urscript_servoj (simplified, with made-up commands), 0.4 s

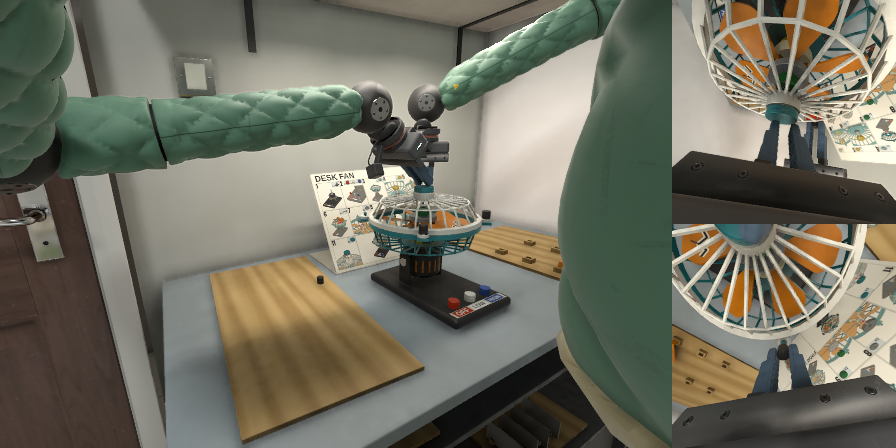R joints 107 38 -125 102 -81 64 -91, 778 -182 1003, 0 0 -100, 50 86 0, 15. L joints 69 34 -80 118 64 -50 12, 673 -117 1049, 22 -70 -68, 95 30 0, 14. Torso joints 768. Base. Camera 66 251 1139, 93 -26 -26, -28 -96 -3
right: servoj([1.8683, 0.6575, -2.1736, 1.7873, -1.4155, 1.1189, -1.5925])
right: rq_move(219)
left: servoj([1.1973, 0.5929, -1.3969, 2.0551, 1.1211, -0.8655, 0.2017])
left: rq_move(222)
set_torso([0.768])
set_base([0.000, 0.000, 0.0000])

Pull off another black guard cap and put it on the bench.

right: servoj([1.9012, 0.6923, -2.1947, 1.7981, -1.3994, 1.1227, -1.5182])
right: rq_move(255)
left: servoj([1.2174, 0.5874, -1.3985, 2.0645, 1.1368, -0.9106, 0.2188])
set_torso([0.767])
set_base([0.000, 0.000, 0.0002])
